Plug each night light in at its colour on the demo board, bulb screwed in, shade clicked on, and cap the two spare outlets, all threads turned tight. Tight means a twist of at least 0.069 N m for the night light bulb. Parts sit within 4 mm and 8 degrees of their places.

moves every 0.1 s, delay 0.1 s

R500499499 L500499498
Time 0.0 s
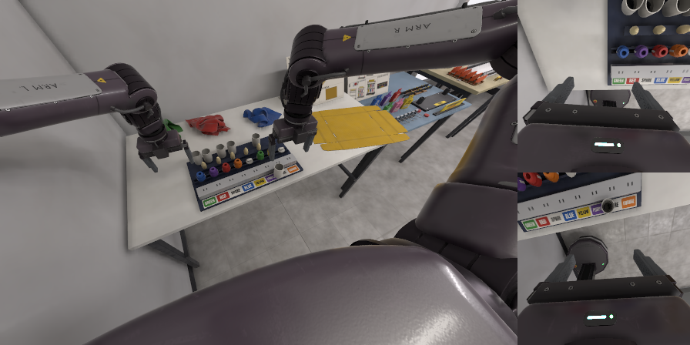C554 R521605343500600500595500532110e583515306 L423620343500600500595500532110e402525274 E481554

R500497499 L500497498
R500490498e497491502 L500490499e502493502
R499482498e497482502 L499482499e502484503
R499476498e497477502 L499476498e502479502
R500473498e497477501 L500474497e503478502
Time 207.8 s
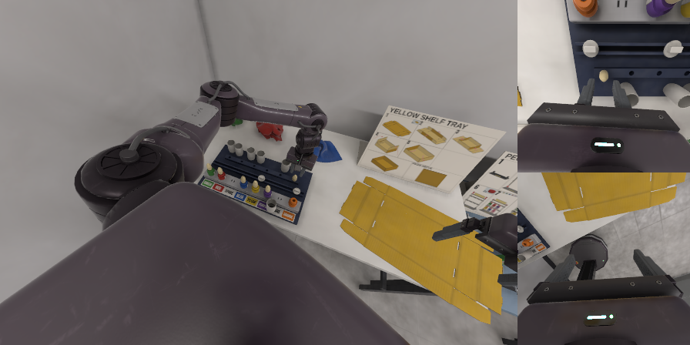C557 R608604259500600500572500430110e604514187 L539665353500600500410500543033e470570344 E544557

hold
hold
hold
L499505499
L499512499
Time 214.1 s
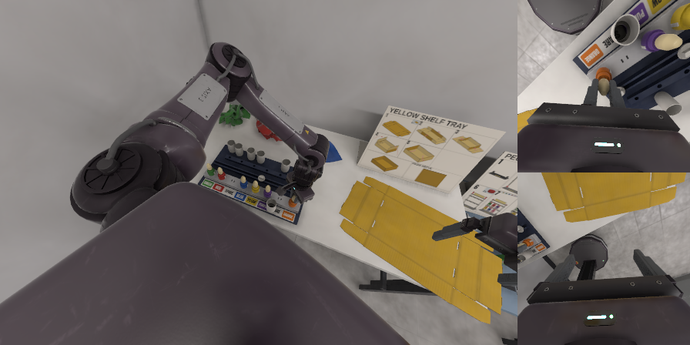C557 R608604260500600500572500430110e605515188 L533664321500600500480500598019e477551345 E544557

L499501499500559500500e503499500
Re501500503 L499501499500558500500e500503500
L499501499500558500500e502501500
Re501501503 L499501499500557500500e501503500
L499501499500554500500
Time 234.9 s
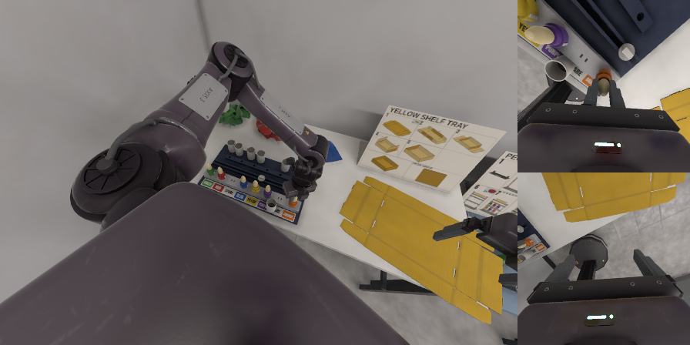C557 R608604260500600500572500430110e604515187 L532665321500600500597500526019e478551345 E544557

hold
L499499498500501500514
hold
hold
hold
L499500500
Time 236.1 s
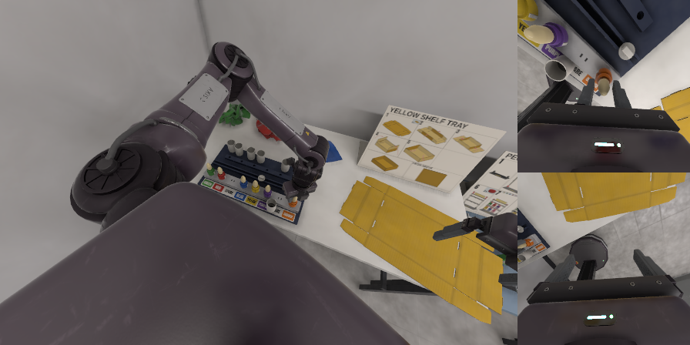C557 R608604260500600500572500430110e604515188 L532665321500600500592500539033e477552345 E544557

L499500500500444500500
L499500499500446500500
L499499500500458500500
L499499499500472499467
L499499499501486500500
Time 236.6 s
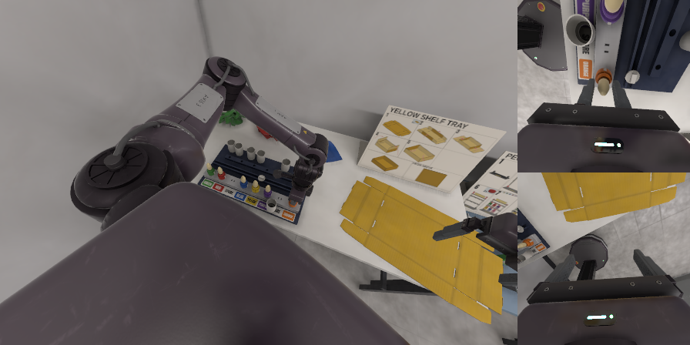C557 R608604260500600500572500430110e604515187 L532665321500600500530500595033e473558346 E544557

L499500499501496500500
hold
hold
L499499500
hold
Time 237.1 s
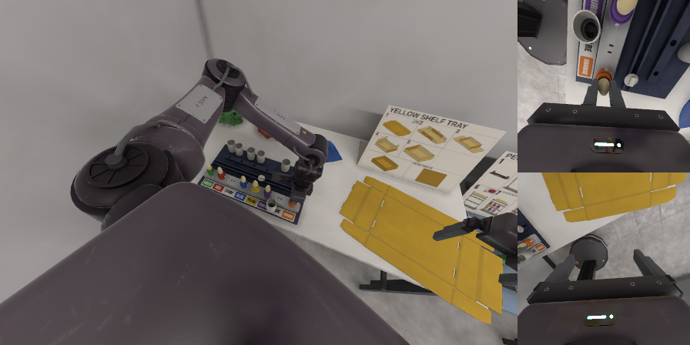C557 R608604260500600500572500430110e604515188 L532665321500600500526500596019e473558346 E544557

hold
L499499500500504500500
L499499500500524500500
L499499500500546500500
L499499499500556500500e510485499
L499499499500556500500
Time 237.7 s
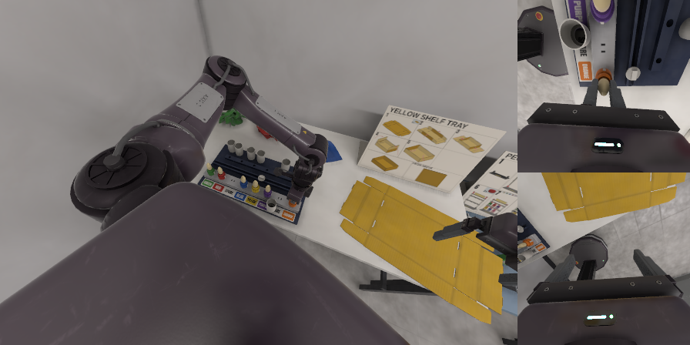C557 R608604260500600500572500430110e604515188 L533665321500600500558500581020e474557346 E544557

L499499499500544500500
L499499499500529500500
L499499499500515500500
hold
hold
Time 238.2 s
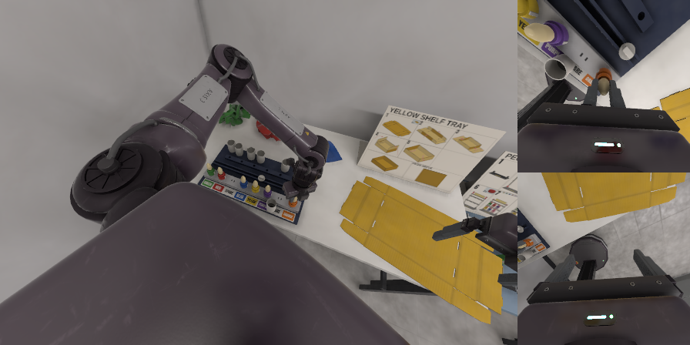C557 R608604260500600500572500430110e604515188 L532665321500600500597500526019e478552345 E544557

L499499500500501500514
hold
hold
hold
hold
hold
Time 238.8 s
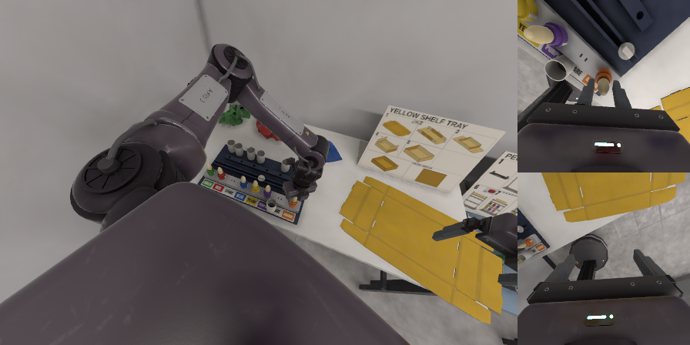C557 R608604260500600500572500430110e604515188 L532665321500600500597500525033e478552345 E544557

L499497499500476499523
L499493499500453499500
L498487499500446500500
L499482500500445500500
L499482502500444500500e494500501
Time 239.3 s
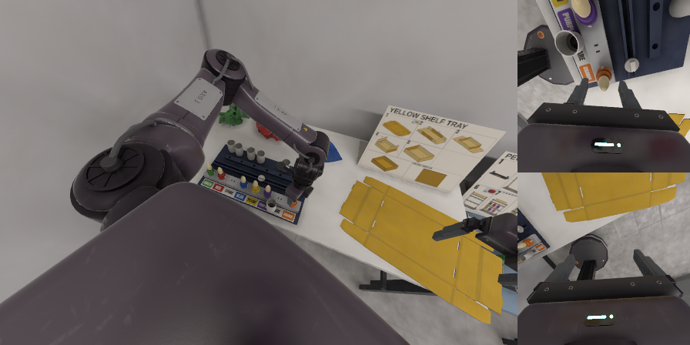C557 R608604260500600500572500430110e605515188 L532660321500600500551500586056e473554346 E544557

L499484504500444500500
L499488512500444500500
L498492520500445500500
L497494528500445500500
L496497533500445500500
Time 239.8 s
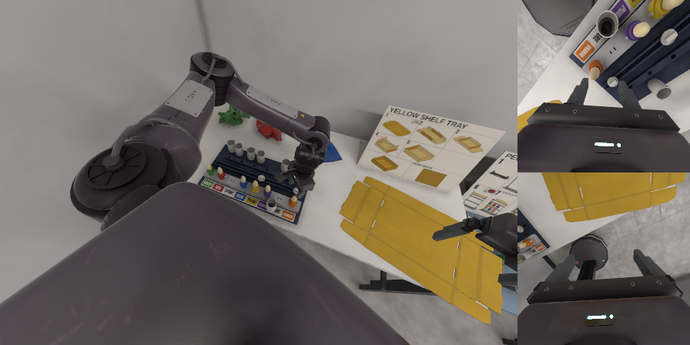C557 R608604260500600500572500430110e604515188 L532654328500600500459500591056e468555347 E544557

L496498537500445500500
L496499539500445500500e495504500
L497499539500445500500e499502500
L497500539500445500500
L497502539500445500500
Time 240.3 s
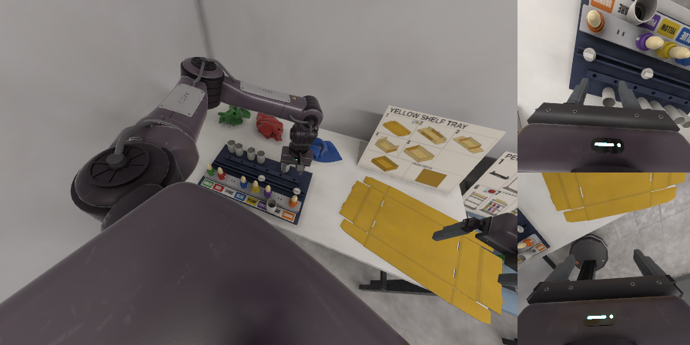C557 R608604260500600500572500430110e605515187 L531654349500600500400500508056e462558347 E544557

L497505538501445500500
L497508534501445500500
L497510528500447500500
L498512520500457500500
L499514512501469500500
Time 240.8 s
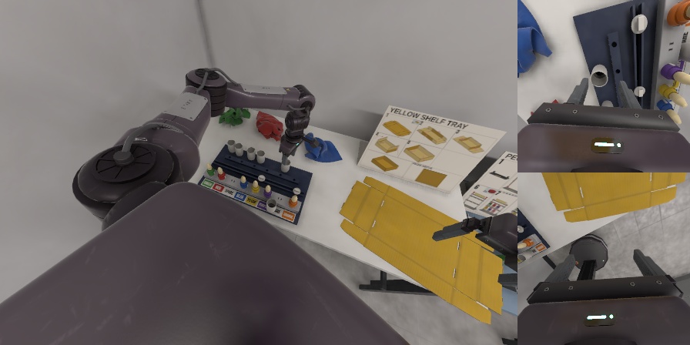C557 R608604259500600500572500430110e605515187 L530658368500600499442499419056e463563346 E544557

L499512506501483500500
L499509502
L499506500
L499504500
hold
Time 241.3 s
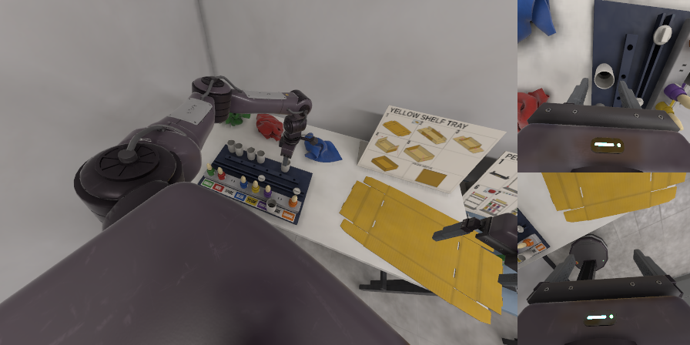C557 R608604259500600500572500430110e605515187 L530664371500600500460500408056e466568345 E544557

hold
hold
L499504498
L498510498
L498516499
L498519499e511506497
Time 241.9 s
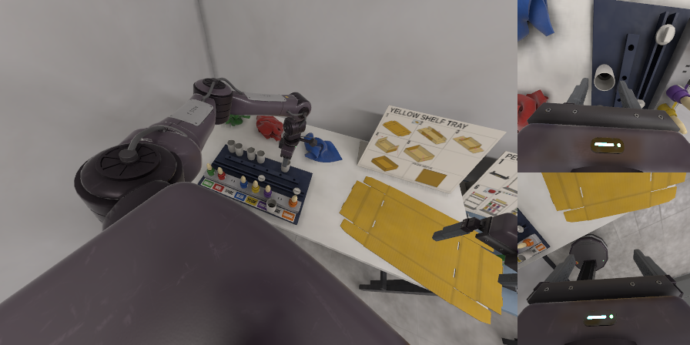C557 R608604259500600500572500430110e605515187 L529667371500600500460500408056e466569345 E544557

L499516499
L499510499
hold
L499500499
hold
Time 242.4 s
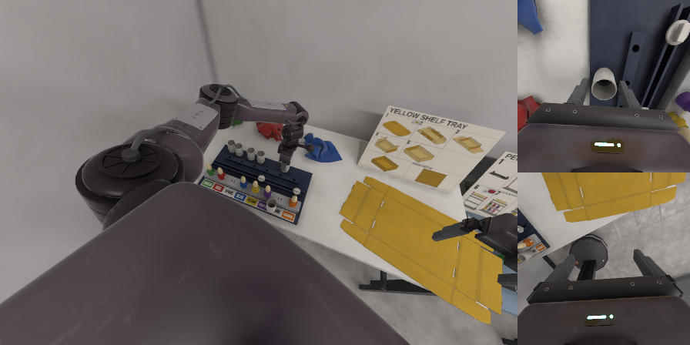C557 R608604259500600500572500430110e604515187 L529674371500600500460500408056e468571344 E544557

L500499499500500500460
L500499499500500500460
L499499499500500500460
L499499499500500500460
L499499499500500500490
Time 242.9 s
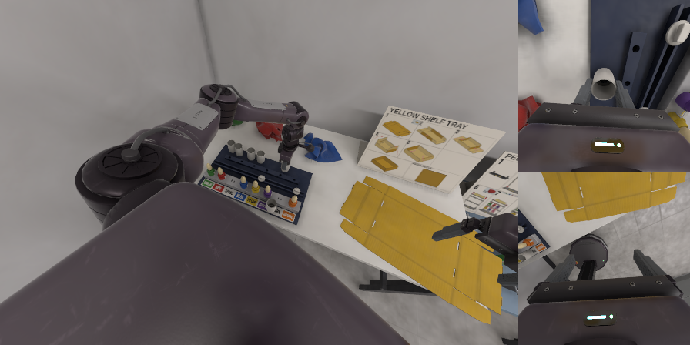C557 R608604259500600500572500430110e605515187 L529674371500600500460500408041e469571344 E544557

L499499499500500500490
L499499499500500500490
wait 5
L499494499
L499487498
L499476498
L499467496
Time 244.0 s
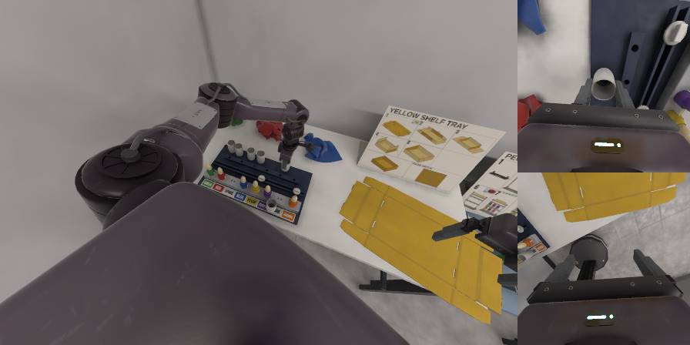C557 R608604259500600500572500430110e605515187 L529672371500600500460500408040e468570344 E544557

L500458489
L501454482e491478505
L501458473e495472505
L501466464e496471503
L502478456e502473502
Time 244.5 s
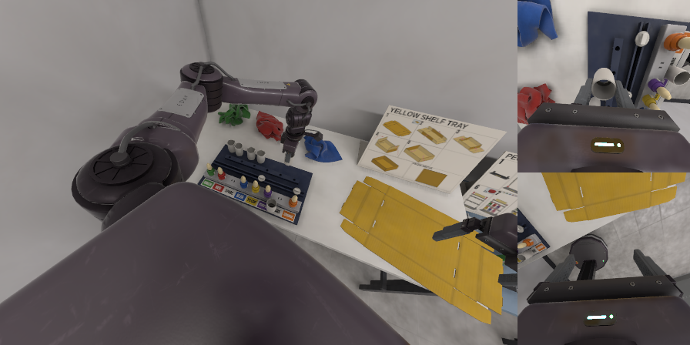C557 R608604259500600500572500430110e605515187 L530650364500600500460500408040e461559347 E544557

L502489449e505483501
L503496446e509489500
L503498447e513491500
L503500452e514497500
L502502459
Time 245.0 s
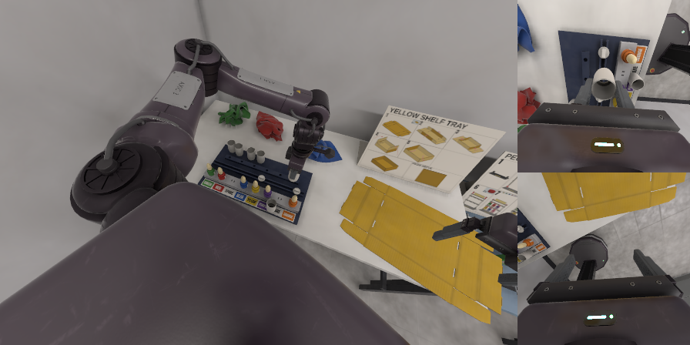C557 R608604260500600500572500430110e605515188 L532644334500600500460500408040e465549347 E544557

L501503469
L500503478
L500504487
L500504494
L499503497
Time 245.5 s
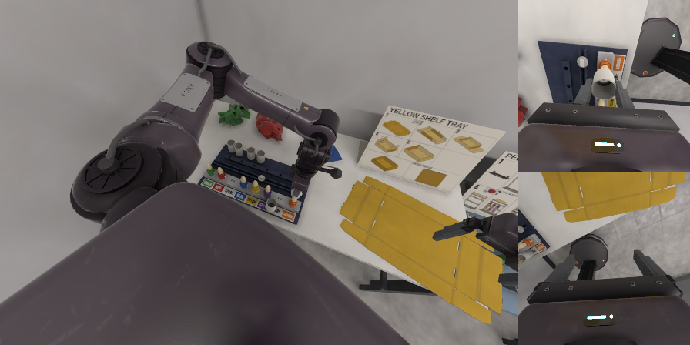C557 R608604260500600500572500430110e604515188 L532646322500600500460500408040e468551347 E544557

hold
hold
hold
L499503500
L499509500
L499515500
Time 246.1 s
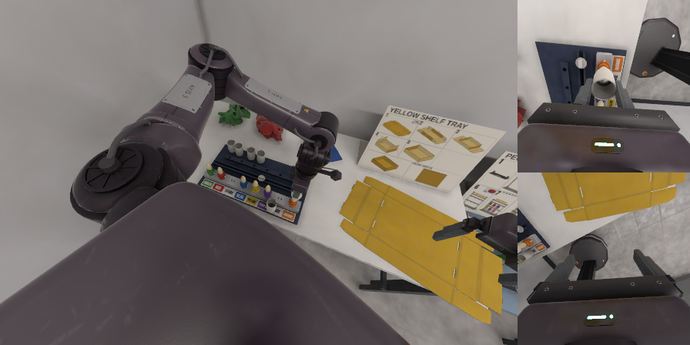C557 R608604260500600500572500430110e605515188 L532647321500600500460500408040e469552347 E544557

L499519500
L499521499
L499520499
L499517499
L499514500
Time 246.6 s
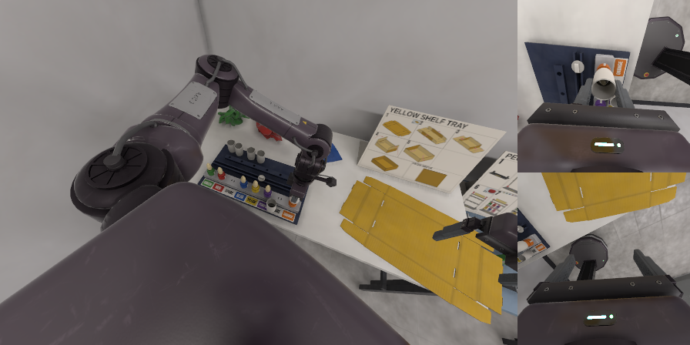C557 R608604260500600500572500430110e604515188 L532659321500600500460499408040e471558346 E544557

L499510499e505502499
L499507499
L500507499
L500508499
hold
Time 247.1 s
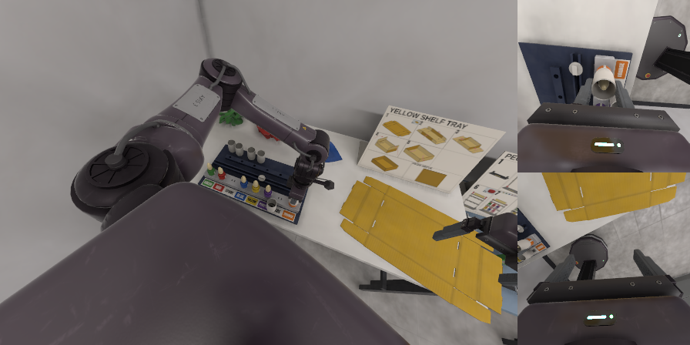C557 R608604260500600500572500430110e605515188 L533662322500600500460500408040e472558347 E544557

hold
L499506499
L499504499
L499501499
L499499499
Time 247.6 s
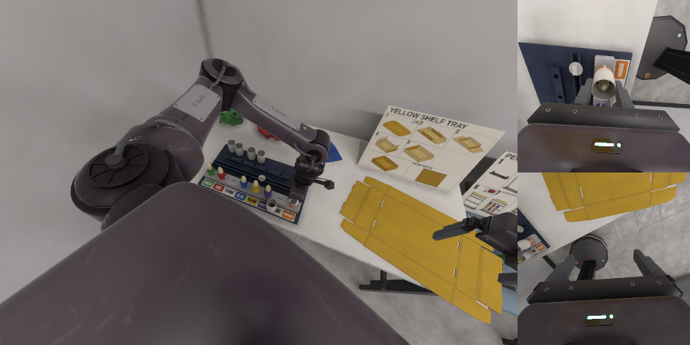C557 R608604260500600500572500430110e605515188 L532661322499600500460500408040e472558346 E544557

hold
L500498499
hold
hold
L500498499500500499515
hold
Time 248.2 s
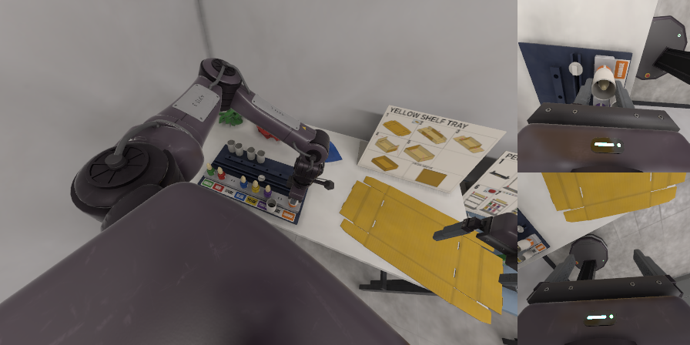C557 R608604260500600500572500430110e605515187 L532661321500600500460500408040e472558346 E544557

hold
L499499499500500500500
L498499500
L498495500
L498490500
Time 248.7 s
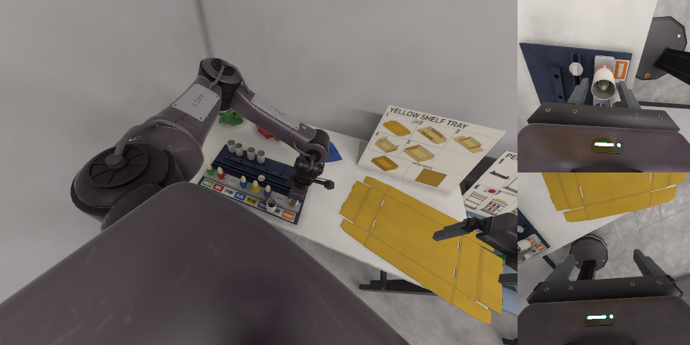C557 R608604260500600500572500430110e604515188 L532661321500600500460500408055e471558346 E544557

L496484499
L492479498
L483482497
L472490495
L463500494
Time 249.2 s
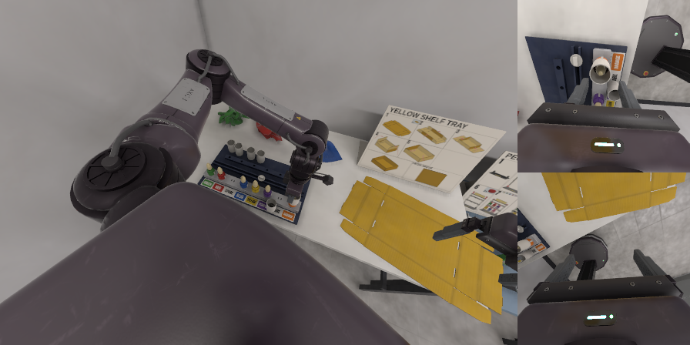C557 R608604260500600500572500430110e604515188 L527652321500600500460500408055e466554347 E544557

L460508494
L466516495e476503499
L476521496
L487520497
L494516498
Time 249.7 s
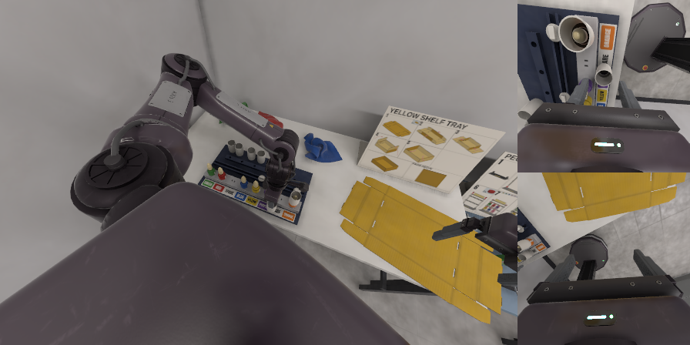C557 R608604260500600500572500430110e605515188 L511660318500600500460500408055e452556347 E544557

L498511499
L499507499
hold
hold
hold
L500504501
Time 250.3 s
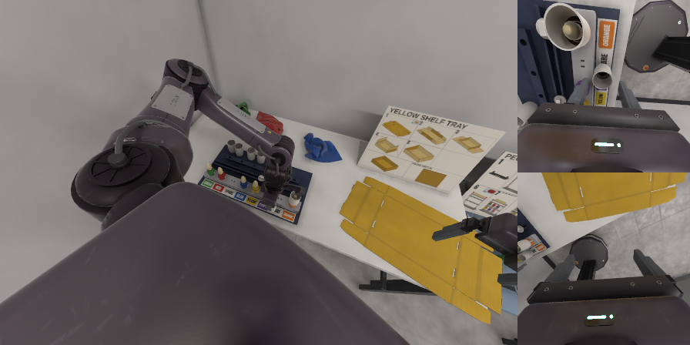C557 R608604260500600500572500430110e605515188 L509665318500600500460500408055e451559347 E544557

L499510501
L499516500
L499520500
L499517500
L499510499
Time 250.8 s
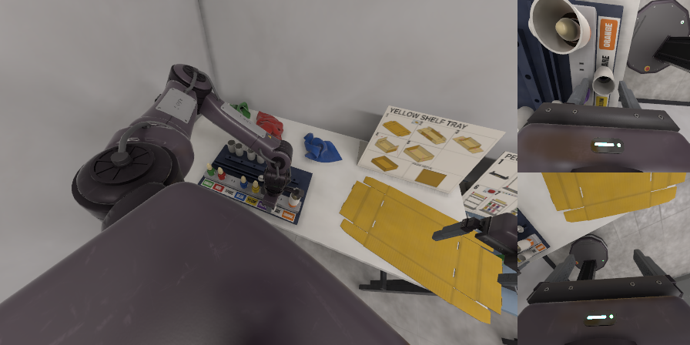C557 R608604260500600500572500430110e605515188 L509672319500600500460500408055e453563346 E544557

L499504499
hold
hold
L500499499500500500460
L500499499500500500460
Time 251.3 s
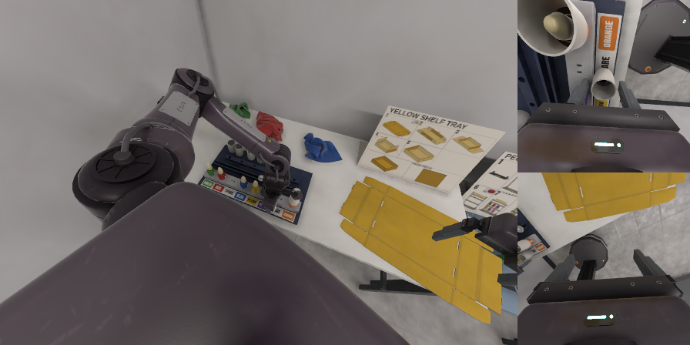C557 R608604260500600500572500430110e605515188 L509674319500600500460500408055e454564346 E544557

L499499500500500500460
hold
L499500499
L500500499500500500460
L500500499500500500490
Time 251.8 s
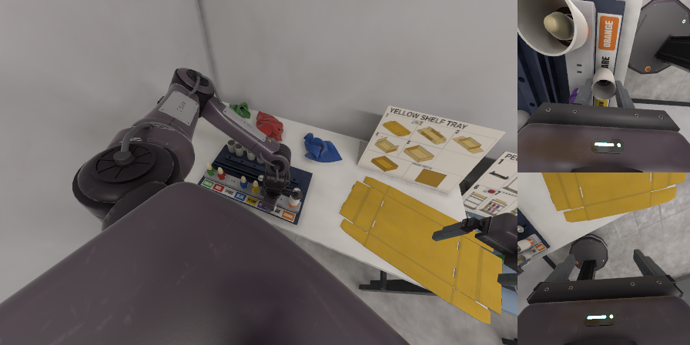C557 R608604260500600500572500430110e605515188 L509674319500600500460500408041e454564346 E544557

L500500499500500500490
L500500499500500499490
hold
L499500499500500500500
hold
hold
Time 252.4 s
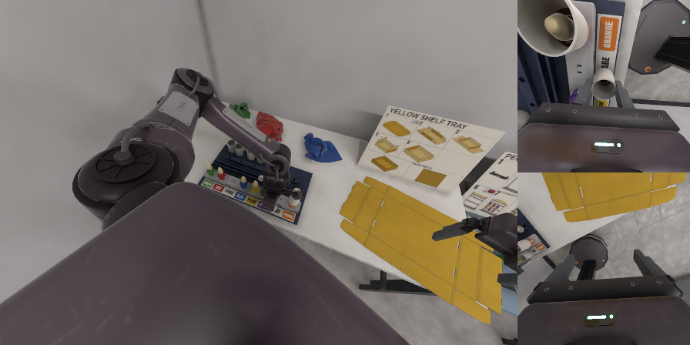C557 R608604260500600500572500430110e605515188 L510674319500600500460500408041e454564346 E544557

hold
hold
L499495499
L499489499
L500480500
L499472500e496485502
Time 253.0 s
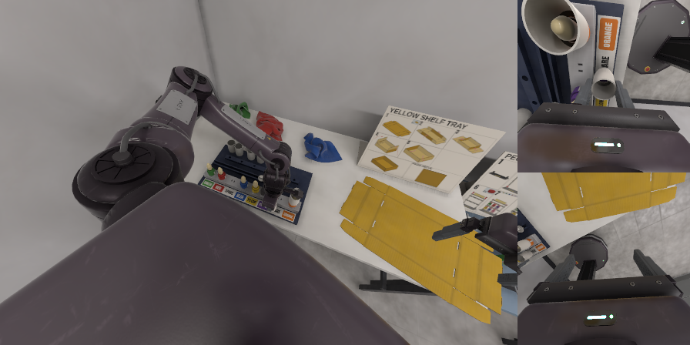C557 R608604260500600500572500430110e605515188 L509671318500600500460500408041e453563346 E544557

L499462502e493480502
L498456504e489479501
L497457509
L495462514
L494474520
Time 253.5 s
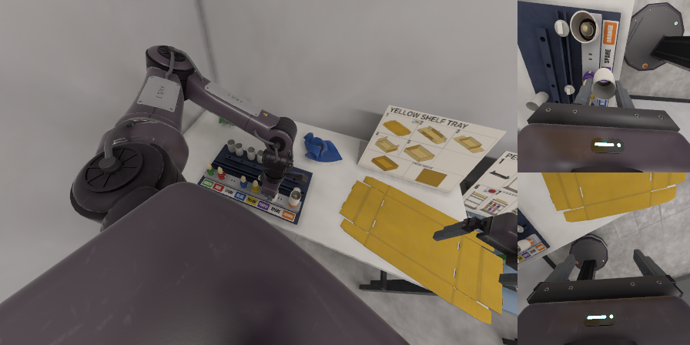C557 R608604260500600500572500430110e605515188 L509649322500600500460500408041e446552347 E544557

L494486523
L494497521
L496503516
L497505508
L498504502
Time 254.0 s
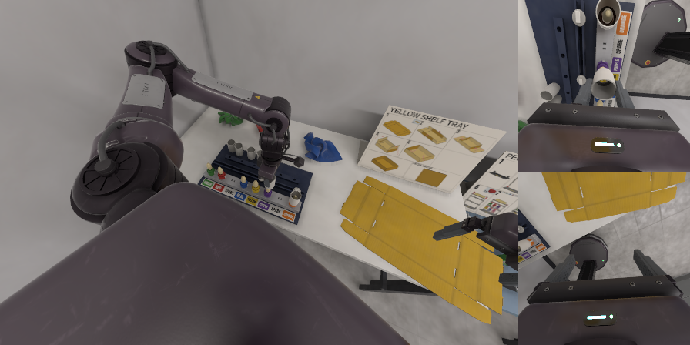C557 R608604260500600500572500430110e605515187 L506645332500600499460499408041e439550345 E544557

L499503499
hold
L500499499
hold
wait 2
L499504499
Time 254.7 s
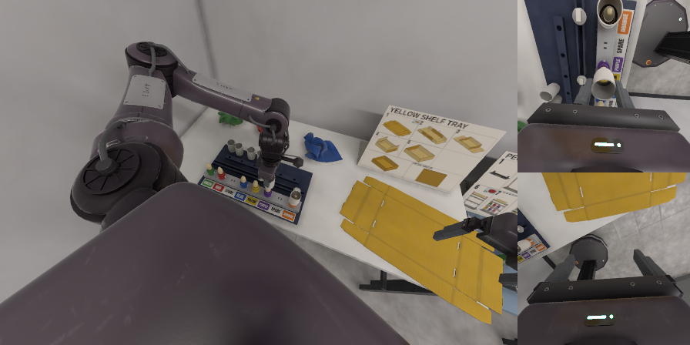C557 R608604260500600500572500430110e605515188 L506646333500600500460500408041e439550345 E544557

L499509499
L499515499
L500520499
L500521499
L499520499e508504502
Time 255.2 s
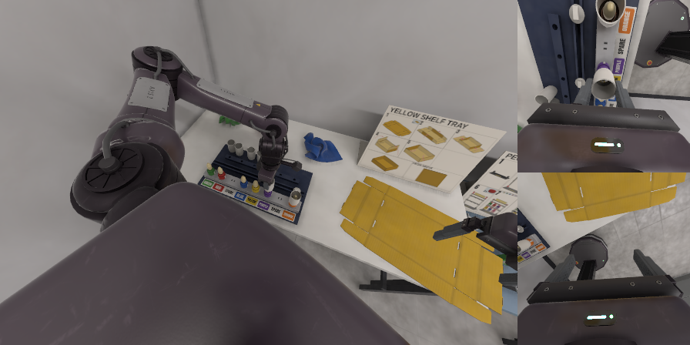C557 R608604260500600500572500430110e605515188 L506653333500600500460500408041e441553346 E544557

L499517499
L500513499
L500510499
L500507499
L500507499
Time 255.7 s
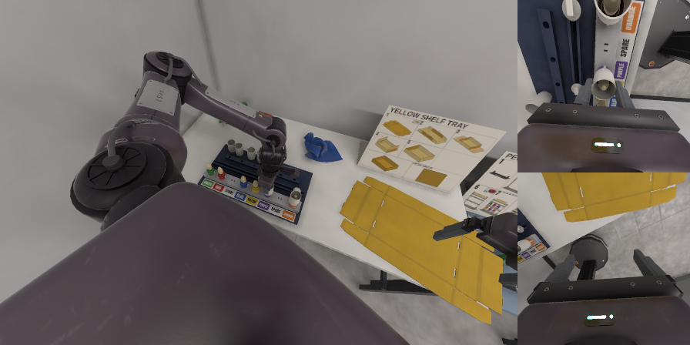C557 R608604260500600500572500430110e605515188 L506661333500600500460500408041e444555346 E544557

L500508499
L500509499
L500508499
L499505499
L499503499
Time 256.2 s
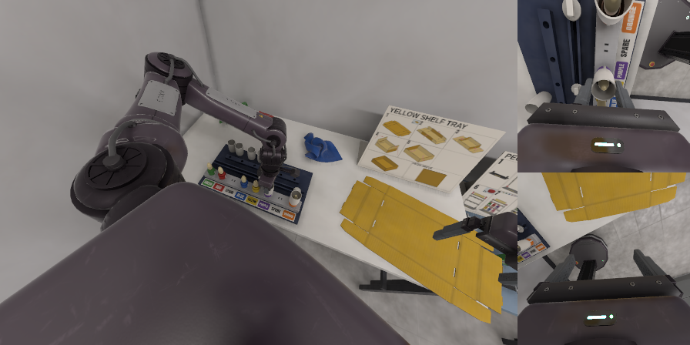C557 R608604260500600500572500430110e605515189 L507661333500600500460500408041e444555347 E544557

L499500499
L500498499
hold
hold
L500498499501500500515
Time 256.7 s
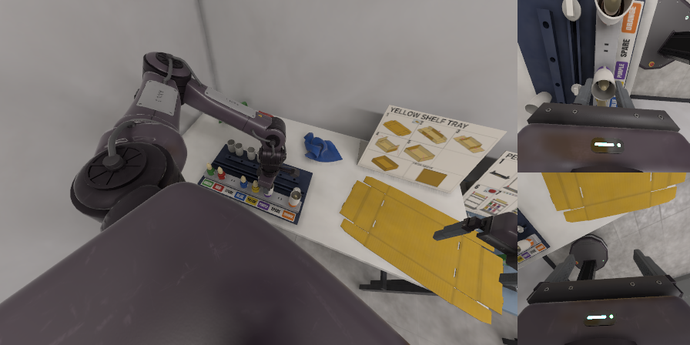C557 R608604260500600500572500430110e605515188 L506661333500600499460500408041e443555346 E544557

hold
hold
hold
hold
hold
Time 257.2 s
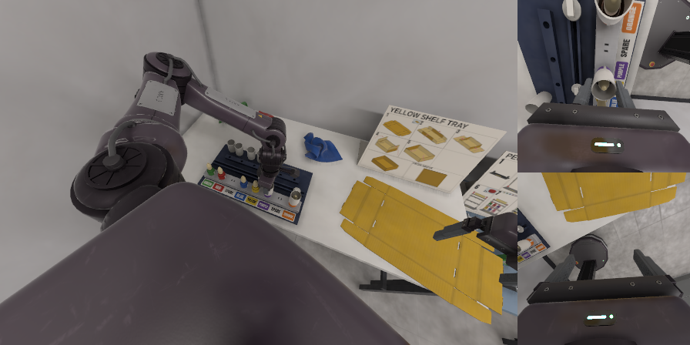C557 R608604260500600500572500430110e605515187 L506661333500600500460500408050e443555346 E544557

hold
hold
L499497499
L499492499
L499484501
L498476505
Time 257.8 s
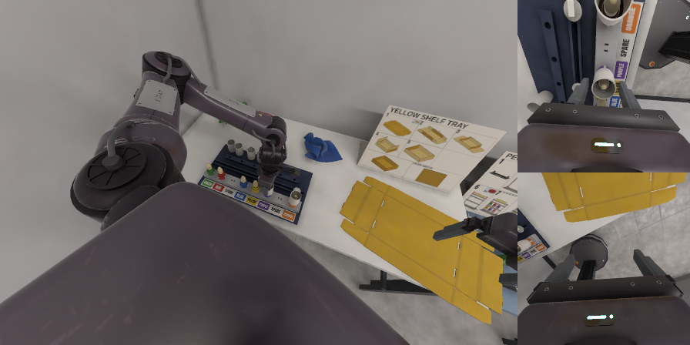C557 R608604260500600500572500430110e605515187 L506658333500600500460500408056e442554346 E544557

L497475516
L495479530
L493486542
L492493549e496493499
L492497553
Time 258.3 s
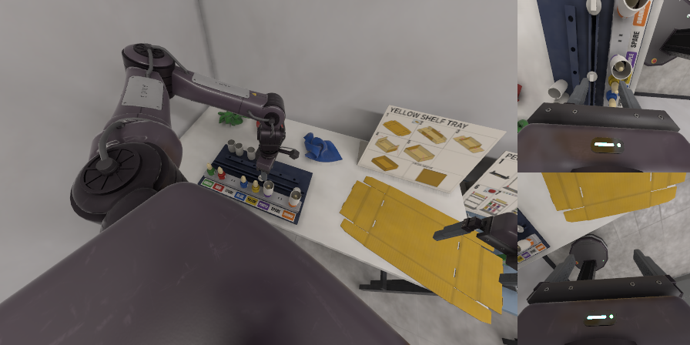C557 R608604260500600500572500430110e605515188 L505648346500600500460500408056e437550345 E544557

L493499553
L492504551500500500500
L492510550
L493517543
L495524532
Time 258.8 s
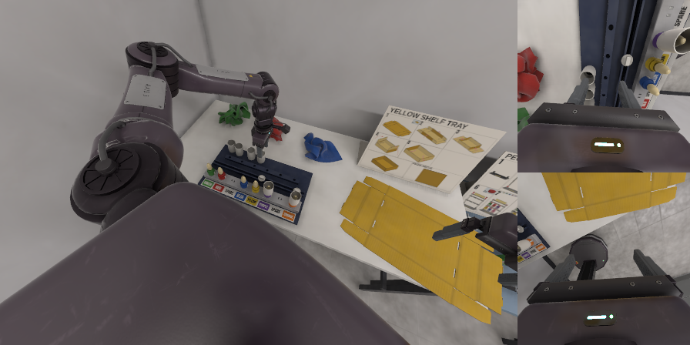C557 R608604260500600500572500430110e605515187 L500651378500600499460499408056e442551346 E544557

L497526519
L498522509
L499516502
L499510499
L500505499
